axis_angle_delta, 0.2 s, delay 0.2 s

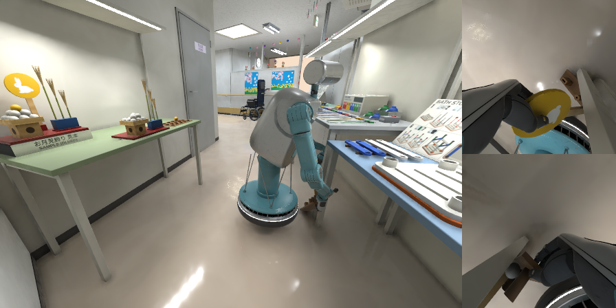R 355 60 250, -30 82 -49, 23 -43 -87, 7, tips 16 37 124, 21 60 125, 4 59 125. L 292 311 366, -19 -85 -49, 38 -52 76, 3, tips 14 -36 124, 19 -55 125, 4 -55 126. Base. Camera 286 -1111 1036, -45 82 -37, 88 47 -1

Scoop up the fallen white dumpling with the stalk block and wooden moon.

right position: 0.0 0.0 0.1; rotation: 0.98 0.13 -0.16 0.4; gripper: 0.0; thumb: 0.2 2.9 -1.4; index: -0.1 -1.6 -0.7; middle: 0.1 -1.4 -0.7
left position: -0.1 0.2 -0.2; rotation: -0.60 -0.80 0.01 0.1; gripper: 0.0; thumb: 0.2 -2.4 -1.0; index: 0.0 1.5 -0.6; middle: 0.0 0.5 -0.2
